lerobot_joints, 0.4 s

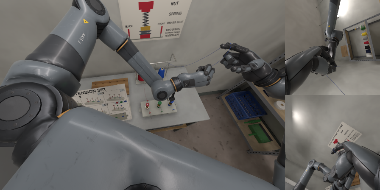R joints 4 44 12 122 132 -62 40, 451 -143 519, -43 89 16, 90 44 0, 51, tips 17 1 124, 28 91 125, 6 44 75, -13 40 67. L joints 93 39 -120 113 -61 -75 90, 482 -126 428, 94 -35 1, 29 76 -58, 0, tips 17 -44 123, 24 -53 125, 6 -44 69, -13 -41 61. Torso joints 856. Base. Head 22 62. Camera 109 24 741, 44 17 -88, 37 -93 0
{"right_j1.pos": 4.2, "right_j2.pos": 43.7, "right_j3.pos": 11.8, "right_j4.pos": 122.0, "right_j5.pos": 132.0, "right_j6.pos": -61.7, "right_j7.pos": 40.4, "right_grip.pos": 53, "right_thumb_x.pos": 16.7, "right_thumb_y.pos": 0.5, "right_thumb_z.pos": 123.9, "right_index_x.pos": 27.6, "right_index_y.pos": 91.2, "right_index_z.pos": 125.2, "right_middle_x.pos": 5.6, "right_middle_y.pos": 43.8, "right_middle_z.pos": 75.2, "right_ring_x.pos": -13.1, "right_ring_y.pos": 40.3, "right_ring_z.pos": 66.6, "left_j1.pos": 93.1, "left_j2.pos": 39.1, "left_j3.pos": -119.6, "left_j4.pos": 113.2, "left_j5.pos": -60.7, "left_j6.pos": -75.1, "left_j7.pos": 90.2, "left_grip.pos": 0, "left_thumb_x.pos": 16.7, "left_thumb_y.pos": -43.7, "left_thumb_z.pos": 123.4, "left_index_x.pos": 24.0, "left_index_y.pos": -52.9, "left_index_z.pos": 124.7, "left_middle_x.pos": 5.6, "left_middle_y.pos": -43.7, "left_middle_z.pos": 69.4, "left_ring_x.pos": -13.3, "left_ring_y.pos": -41.3, "left_ring_z.pos": 61.2, "t1.pos": 855.9, "forward.pos": 0.0, "left.pos": 0.0, "turn_left.pos": 0.0, "pan.pos": 21.7, "tilt.pos": 62.0}

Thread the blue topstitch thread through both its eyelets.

{"right_j1.pos": 10.5, "right_j2.pos": 49.1, "right_j3.pos": 11.3, "right_j4.pos": 113.9, "right_j5.pos": 127.4, "right_j6.pos": -70.0, "right_j7.pos": 34.7, "right_grip.pos": 53, "right_thumb_x.pos": 16.8, "right_thumb_y.pos": 0.6, "right_thumb_z.pos": 123.9, "right_index_x.pos": 27.3, "right_index_y.pos": 91.4, "right_index_z.pos": 125.2, "right_middle_x.pos": 5.6, "right_middle_y.pos": 43.8, "right_middle_z.pos": 75.3, "right_ring_x.pos": -13.3, "right_ring_y.pos": 40.2, "right_ring_z.pos": 66.7, "left_j1.pos": 93.1, "left_j2.pos": 39.2, "left_j3.pos": -119.6, "left_j4.pos": 113.3, "left_j5.pos": -60.7, "left_j6.pos": -75.1, "left_j7.pos": 90.2, "left_grip.pos": 0, "left_thumb_x.pos": 17.8, "left_thumb_y.pos": -48.1, "left_thumb_z.pos": 122.1, "left_index_x.pos": 24.1, "left_index_y.pos": -50.0, "left_index_z.pos": 123.2, "left_middle_x.pos": 5.6, "left_middle_y.pos": -43.7, "left_middle_z.pos": 69.8, "left_ring_x.pos": -13.2, "left_ring_y.pos": -41.3, "left_ring_z.pos": 61.6, "t1.pos": 855.9, "forward.pos": 0.0, "left.pos": 0.0, "turn_left.pos": 0.0, "pan.pos": 21.7, "tilt.pos": 62.0}
